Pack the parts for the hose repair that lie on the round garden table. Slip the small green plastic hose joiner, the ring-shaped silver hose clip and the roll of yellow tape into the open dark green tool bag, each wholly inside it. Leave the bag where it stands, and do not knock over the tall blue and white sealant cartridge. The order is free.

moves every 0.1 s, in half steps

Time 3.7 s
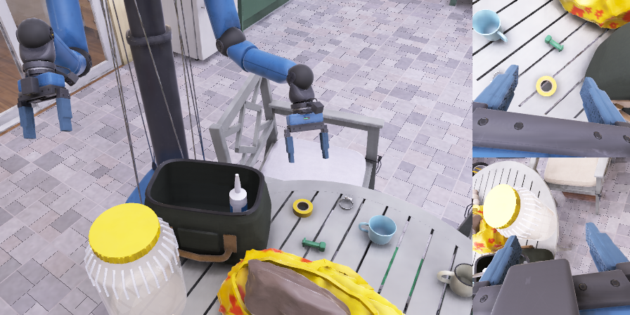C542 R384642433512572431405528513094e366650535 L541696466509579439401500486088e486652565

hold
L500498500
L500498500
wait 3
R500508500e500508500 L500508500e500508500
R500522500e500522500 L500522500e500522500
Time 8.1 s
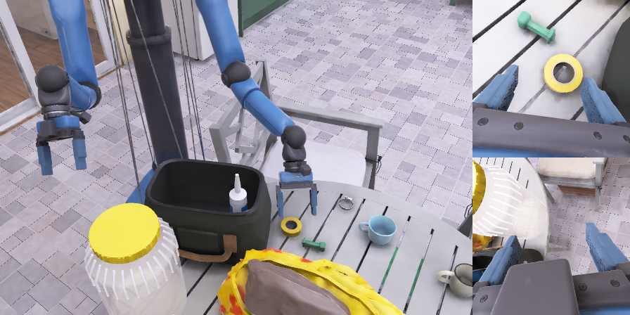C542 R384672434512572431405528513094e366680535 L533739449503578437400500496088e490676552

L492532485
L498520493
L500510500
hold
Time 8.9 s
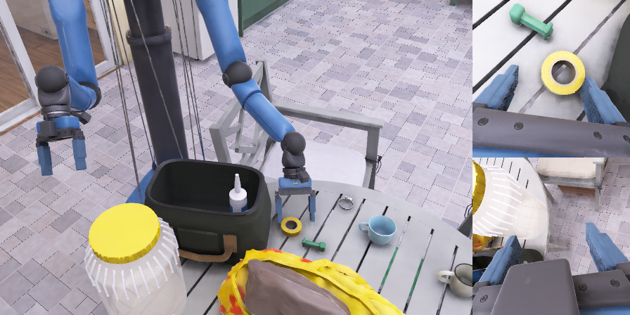C542 R384672433512572432405528513094e366680535 L533743449502578437400500498088e491675551

L511464518500520500500
L496462478498526499500
L477488458498520499500
L462522459499510502500
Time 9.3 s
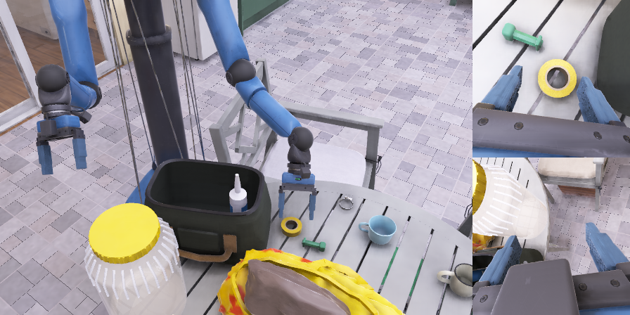C542 R384672434512572431405528513094e366680535 L533737447492577437401501513078e494673549

L471536472
L488532484
L497518495
hold
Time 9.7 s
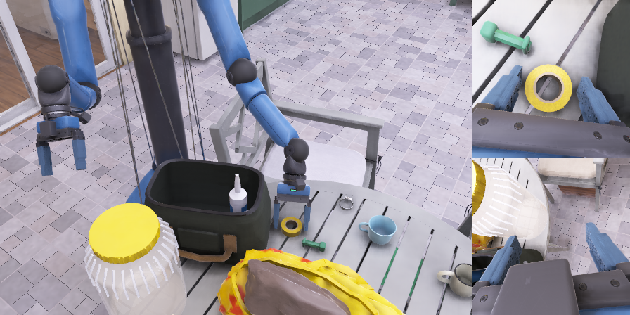C542 R384672433512572432405528513094e366680535 L529744443491577437401500514078e495669543

hold
hold
hold
hold
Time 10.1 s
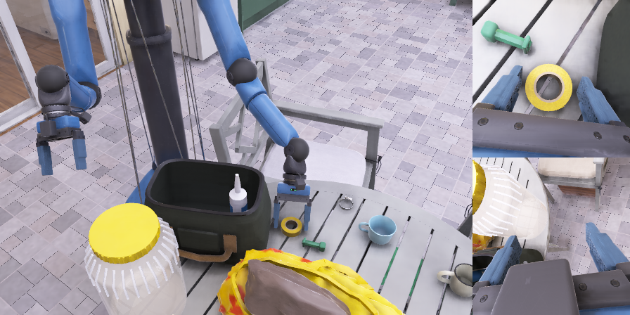C542 R384672434512572431405528513094e366680535 L529744443491577437401500514078e495669544

L500500500
L501500498
hold
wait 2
L499500502500500500460
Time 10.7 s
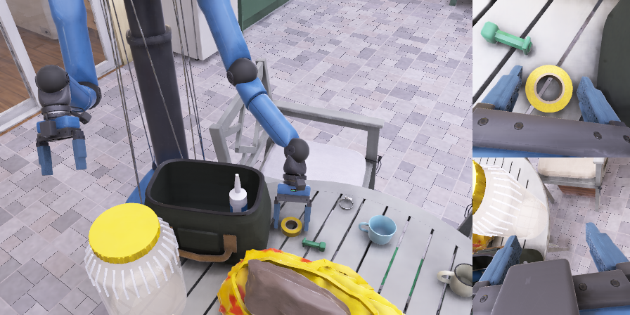C542 R384672434512572431405528513094e366680535 L529744443491577437401500514078e495669543

L499500502500500500460
L499500502500500500460
hold
L500500500500500500460
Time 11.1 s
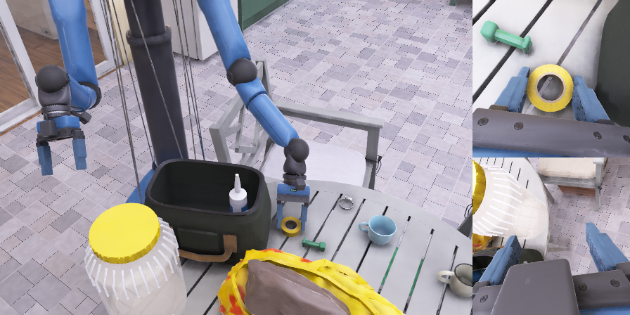C542 R384672434512572431405528513094e366680535 L529744443491577437401500514059e495669543

L500500500500500500490
L500488500500500500490
L501468502501502498490
L506446506
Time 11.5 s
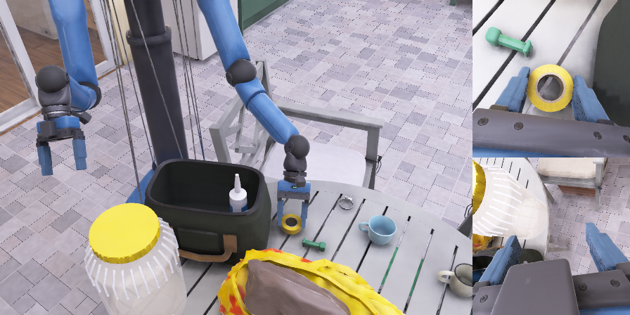C542 R384672433512572432405528513094e366680535 L529739443491577437401501515059e494670545

L511428512501504498500
L512412516501506496500
L513404521502508494500
L508400523502510492500
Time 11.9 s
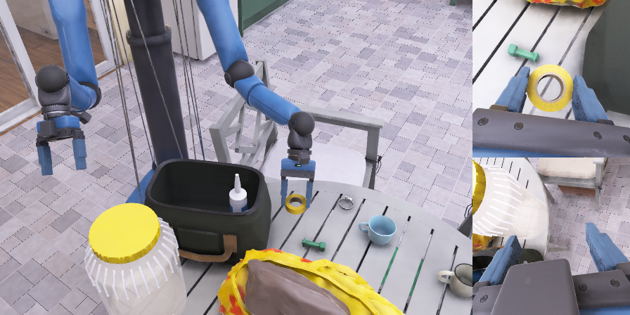C542 R384672434512572431405528513094e366680535 L532720447491578438402504520059e493674550

L496398526502514492500
L482398526504516493500
L470400524505518491500
L458406523505518489500
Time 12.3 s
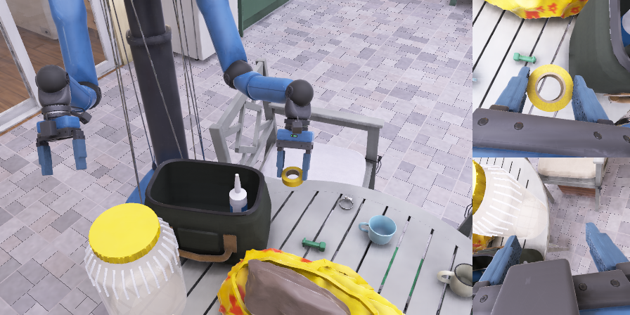C542 R384672434512572431405528513094e366680535 L528700452490580441405509530059e492675551

L444414520506520487500
L430422516506522487500
L419430511506524487500
L410442506508524488500
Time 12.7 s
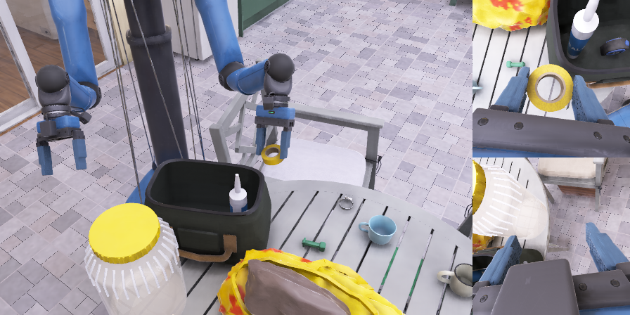C542 R384672434512572431405528513094e366680535 L511682456489584447413518546059e488675549

L404454500508524486500
L397466494508526486500
L394478491511526485500
L400492486513526485500
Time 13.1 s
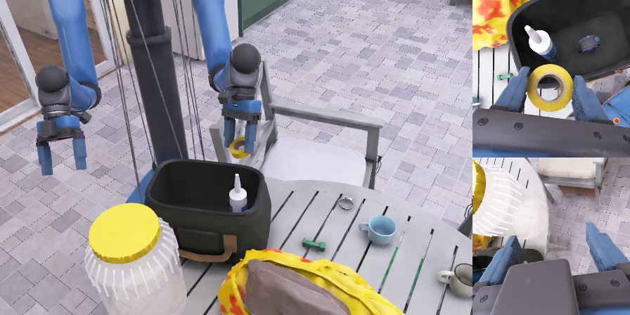C542 R384672434512572431405528513094e366680535 L492676456490588454424523561059e480673542

L412504481513526483500
L431512481513522485500
L453516484512518489500
L474514490507512492500
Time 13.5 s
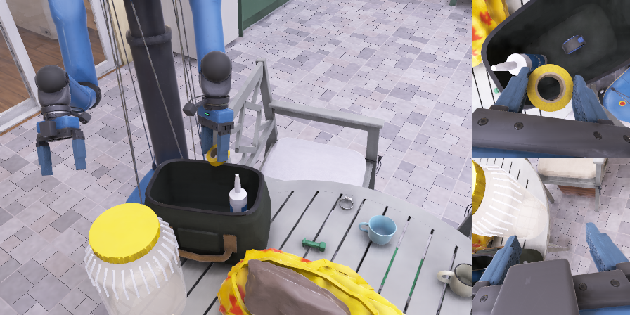C542 R383672433512572432405528513094e366680535 L476678451494594466439524576059e472670536

L489506497503504497500
hold
hold
hold
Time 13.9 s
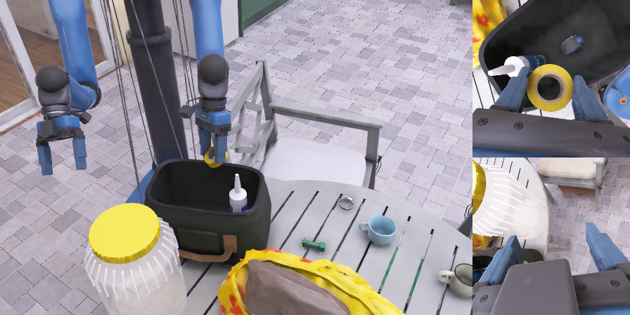C542 R384672434512572431405528513094e366680535 L475679451494594466440523577059e471669536

hold
L489512495506506494500
L479526487512512487500
L475538480516514482500
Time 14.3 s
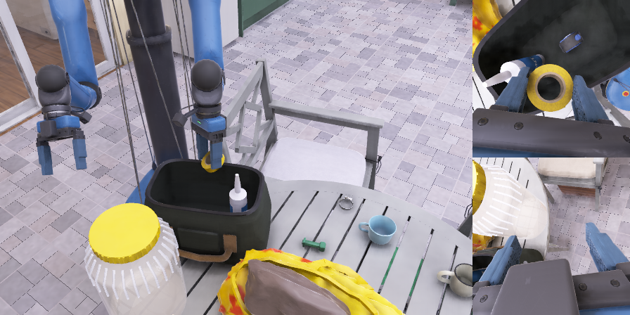C542 R384672434512572431405528513094e366680535 L472683449498596473446522581059e470668534

L478550477521516479500
L484560476523520480500
L491568481523520480500
L502578488525520480500
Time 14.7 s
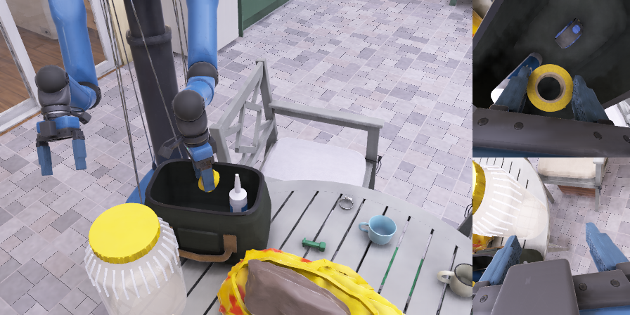C542 R384672433512572431405528513094e366680535 L469697444511599490461513591059e465663527

L510584495524522482500
L520588504521522486500
L524592511518520489500
L521596515512516495500
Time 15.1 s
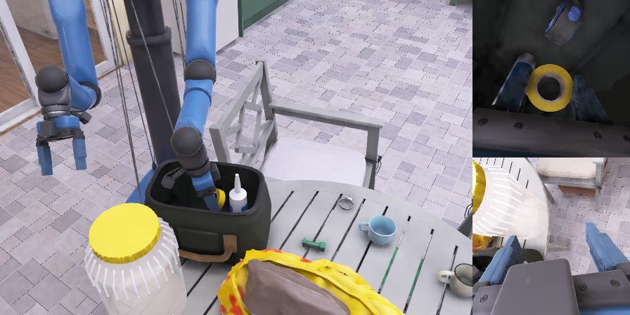C542 R384672434512572431405528513094e366680535 L473717445521598504477501597059e463658523

L515596513505514504500
L508588509497510510500
L505574506494506513500
L501556502495504511500
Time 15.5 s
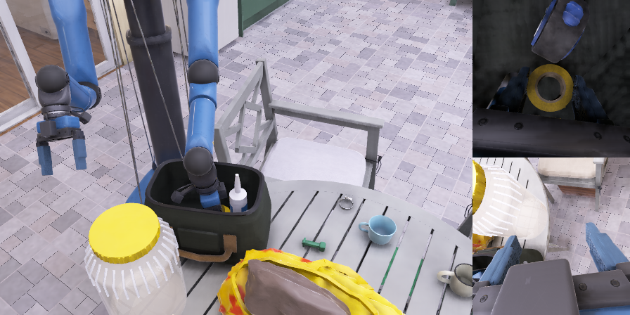C542 R384672434512572431405528513094e366680535 L475736447514599502484500599059e466659524

L500536500493502508517
L500518500
hold
hold
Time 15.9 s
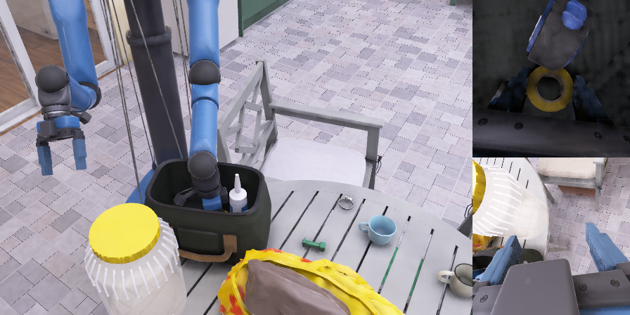C542 R384672434512572431405528513094e366680535 L475740447511599500484502599059e467660524

hold
hold
hold
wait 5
L495476496498494501500
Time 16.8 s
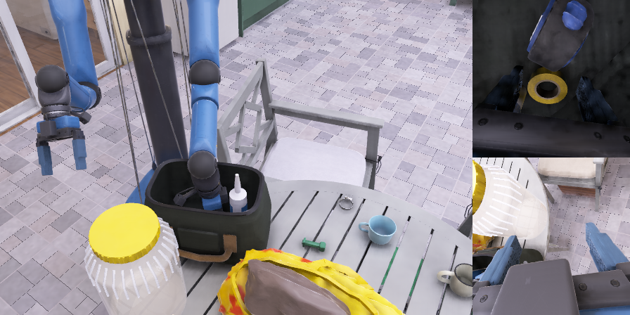C542 R384672434512572431405528513094e366680535 L475739447511599499484502599076e467660525

L490450493494484500500
L484428491490478497500
L482412490489472497500
L484400491486468498500
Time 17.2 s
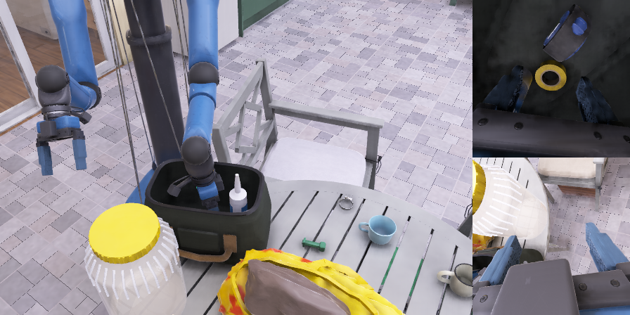C542 R384672434512572431405528513094e366680535 L472724445513599494469510595076e465663528

L487398496484466499500
L493400502483466501500
L500402508483466501500
L507408517483466501500
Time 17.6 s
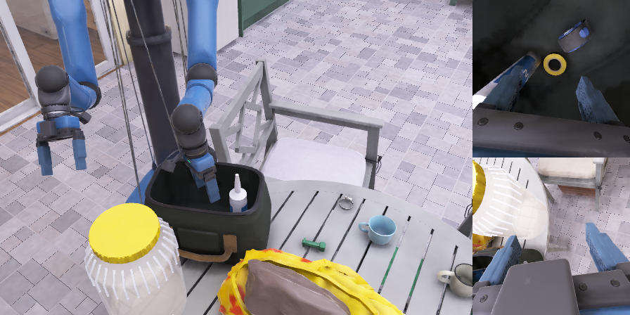C542 R384672434512572432405528513094e366680535 L470702445515598485446521582076e464666531

L514416521480468502500
L525426528480468504500
L534434531480468504500
L544444534480468504500
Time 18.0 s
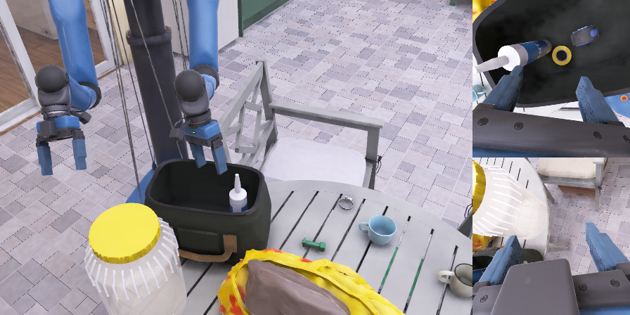C542 R384672434512572432405528513094e366680535 L474687450517595475430530565076e465670536

L554456535480468504500
L567470535481468507500
L576482533481468507500
L584496532481468507500
